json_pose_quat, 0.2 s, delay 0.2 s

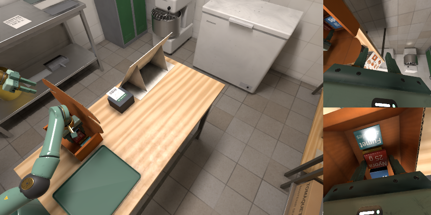R 643 -87 52, -1 0 -100, -99 -16 0, 64. L 625 228 206, 58 -23 -78, 36 93 0, 50. Base. Camera 657 -716 911, 42 41 -81, 71 -71 0
{"right": {"position": [0.643, -0.087, 0.052], "rotation": [0.001, 0.761, -0.649, -0.003], "gripper": 0.064}, "left": {"position": [0.625, 0.228, 0.206], "rotation": [0.326, 0.175, 0.927, -0.062], "gripper": 0.050}, "base": [0.000, 0.000, 0.000]}

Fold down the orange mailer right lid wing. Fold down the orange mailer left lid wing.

{"right": {"position": [0.643, -0.088, 0.071], "rotation": [0.000, 0.760, -0.649, -0.002], "gripper": 0.069}}
